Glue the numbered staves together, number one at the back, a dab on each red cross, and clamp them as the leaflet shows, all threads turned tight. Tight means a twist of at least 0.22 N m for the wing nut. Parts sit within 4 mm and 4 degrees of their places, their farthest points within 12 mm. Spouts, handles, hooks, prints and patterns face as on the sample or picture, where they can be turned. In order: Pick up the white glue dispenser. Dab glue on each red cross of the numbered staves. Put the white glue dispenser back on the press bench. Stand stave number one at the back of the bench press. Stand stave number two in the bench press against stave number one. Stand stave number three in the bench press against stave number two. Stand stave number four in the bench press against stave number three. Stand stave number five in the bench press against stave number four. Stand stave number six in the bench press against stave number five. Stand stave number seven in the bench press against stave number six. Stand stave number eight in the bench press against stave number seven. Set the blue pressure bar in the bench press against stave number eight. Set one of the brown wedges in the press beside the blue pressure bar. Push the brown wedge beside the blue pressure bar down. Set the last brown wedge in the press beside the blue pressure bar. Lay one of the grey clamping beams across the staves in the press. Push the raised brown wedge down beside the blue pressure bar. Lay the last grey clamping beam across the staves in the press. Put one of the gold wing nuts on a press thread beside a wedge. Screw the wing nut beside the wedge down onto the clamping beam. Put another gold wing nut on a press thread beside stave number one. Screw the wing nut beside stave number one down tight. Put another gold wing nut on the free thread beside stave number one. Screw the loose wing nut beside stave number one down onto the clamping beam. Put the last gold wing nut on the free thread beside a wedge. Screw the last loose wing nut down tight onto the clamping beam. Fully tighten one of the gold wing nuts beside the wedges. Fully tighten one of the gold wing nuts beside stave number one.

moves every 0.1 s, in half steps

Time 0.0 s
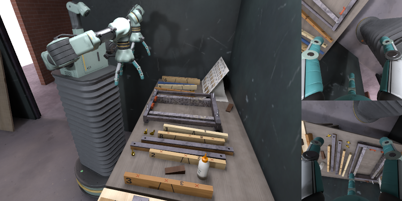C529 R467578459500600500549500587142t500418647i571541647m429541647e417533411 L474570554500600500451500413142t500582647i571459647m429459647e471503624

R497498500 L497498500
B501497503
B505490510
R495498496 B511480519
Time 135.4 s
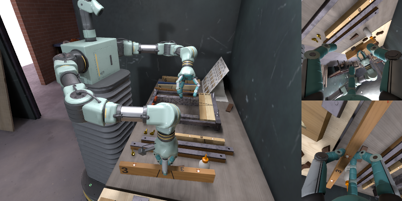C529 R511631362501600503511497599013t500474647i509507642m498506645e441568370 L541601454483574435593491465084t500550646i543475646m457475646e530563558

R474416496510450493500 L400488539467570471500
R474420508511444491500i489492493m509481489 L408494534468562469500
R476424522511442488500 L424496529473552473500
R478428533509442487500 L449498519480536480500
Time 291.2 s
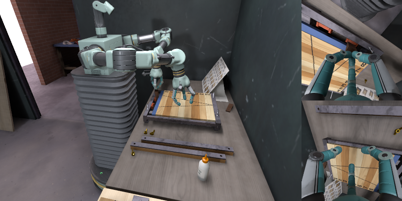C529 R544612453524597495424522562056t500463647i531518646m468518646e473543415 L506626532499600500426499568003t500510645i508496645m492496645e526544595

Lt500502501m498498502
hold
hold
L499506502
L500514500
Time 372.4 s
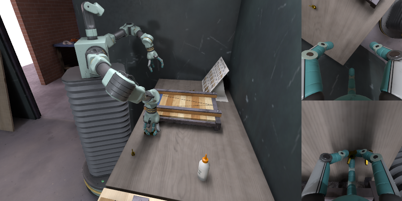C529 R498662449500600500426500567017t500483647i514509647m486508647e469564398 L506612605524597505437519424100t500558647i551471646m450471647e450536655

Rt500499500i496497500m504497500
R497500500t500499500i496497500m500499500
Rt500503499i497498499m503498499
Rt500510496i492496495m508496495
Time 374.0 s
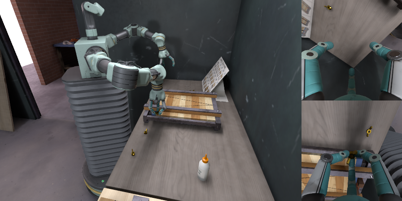C529 R508631463501600501418500558012t500485646i512508646m489506646e474555400 L531611611524597505437519425100t500558647i551471646m450471647e460538648

R519422613499484502500t500513494m514492492
R509432620499486502500
R497444626500486500500
R487452629501486498500t500509496i490492494m509495495
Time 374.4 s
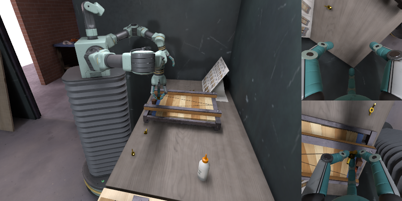C529 R509619485500600500413501550012t500485646i512508646m489506646e491546416 L531612611524597505437520425100t500558647i551471646m450471647e460538648

R476462631500484500500
R466472631500484500500e572476622
R465484633502482501500e565484632
R472494633503482500500
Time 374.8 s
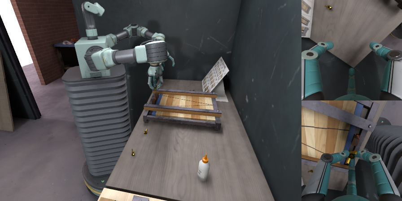C529 R504615510500600499408501540012t500485647i512508646m489506646e505541439 L531612611524597505437520425100t500558647i551471646m450471647e460538648

R484504634502482501500
R495514632500484500500
R503528631500484500500
R507542626501484498500
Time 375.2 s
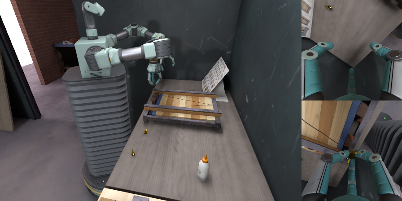C529 R503618536500600499404500529012t500485647i512508646m489506646e512543466 L531612612524597505437520425100t500558647i551471646m450471647e460538648

R505554608503484500500t500511494i488490492m511494494
R503560581503486500500t500512494i487489491m512493493
R502548548t500513493i485489490m514492492 L498496496
R500526520501496498500
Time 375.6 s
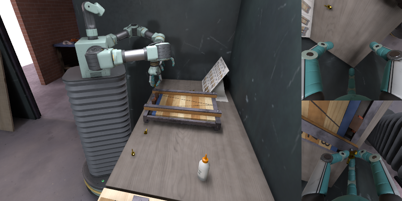C529 R504629551500600499402500522012t500485646i512507646m490506646e514551483 L531612612524597505437519425100t500558647i551471646m450471647e460538648

hold
hold
hold
hold
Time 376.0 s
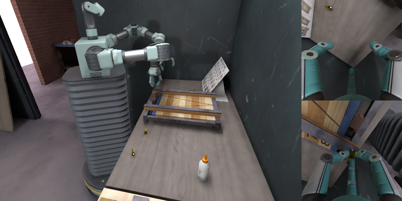C529 R504629551500600500402500522012t500485646i512507646m490506646e514552484 L531611611524597505437520425100t500558647i551471646m450471647e460538648

hold
hold
R501498496 L498498496
hold
hold
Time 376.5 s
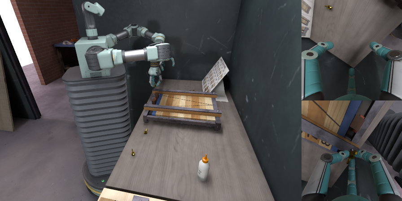C529 R504629551500600500402500522012t500485646i512507646m490506646e514552484 L531612612524597505437519424100t500558647i551471646m450471647e460538648

R497496498
R497496498
R497498498
R497506498502494501500
R495514496502488501500
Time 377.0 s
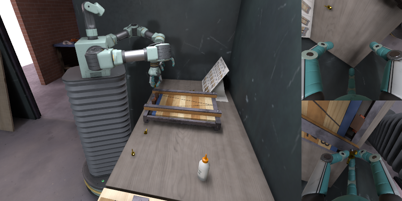C529 R504630551500600500402500519012t500485646i512507646m490506646e514552484 L531612611524597505437519425100t500558647i551471646m450471647e460538648

R498512496502488501500
R498508496
R498506499
R497508498
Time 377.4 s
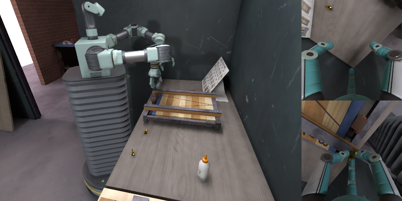C529 R504632551500600501401499515012t500485646i512507646m490506646e514554483 L531612611524597505437519425100t500558647i551471646m450471647e460538648

R498508499
R498506499500506500500i485488490m513493493
R500502497500538500500
R500500497500572500500
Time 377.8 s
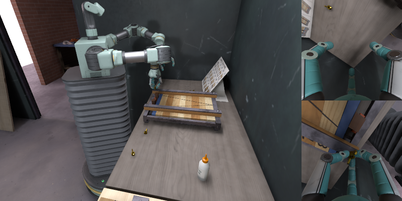C529 R504633551500600500404499529012t500485646i513507646m490507646e514555483 L531612611524597505437520425100t500558647i551471646m450471647e460538648

R500500497500594500500
R500500497500602500500
R500500497502602501500
R500500497502594501500t501513494m512491492e500524497
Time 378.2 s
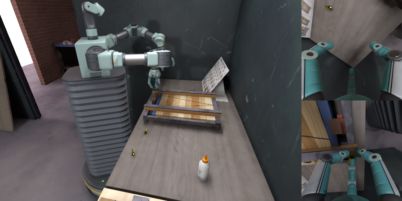C529 R504633551500600501440499580012t500485646i513506646m490507646e514560482 L531612611524597505437519425100t500558647i551471646m450471647e460538648

R498500496500562500500
R498500496500530500500
hold
hold
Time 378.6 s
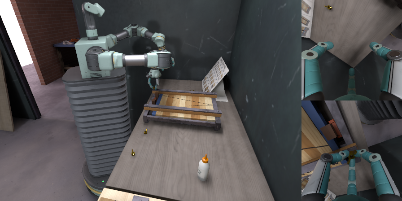C529 R504633551500600501458499591012t500485646i513506646m490507646e514562482 L531612611524597505437519425100t500558647i551471646m450471647e460538648

Rt501513494i484490490m511491493
Rt500507497i491495496m506495497
Rt500499500i500499500m501500500
Rt500498500i501500500m499501500
Rt500497500i503501500m498501500
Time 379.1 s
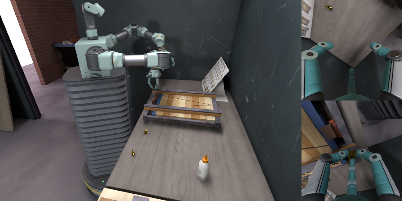C529 R504633551500600501458499591015t500483647i514507647m489508646e514562482 L531612611524597505437520425100t500558647i551471646m450471647e460538648

Rt500497500i503501500m497502500
Rt500493500i507504500m491505500
Rt500488500i513508500m484508500
Ri510507500m487506500
